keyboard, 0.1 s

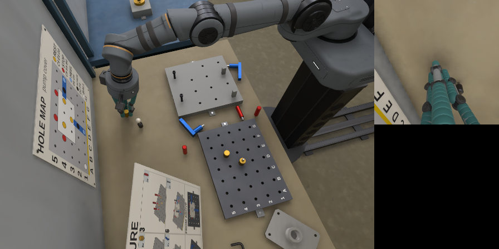R -261 711 441, -20 98 -6, 69 18 70, 18. Base. Camera 1606, -4 88 47, 100 4 0

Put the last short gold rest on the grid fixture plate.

> r5 x18
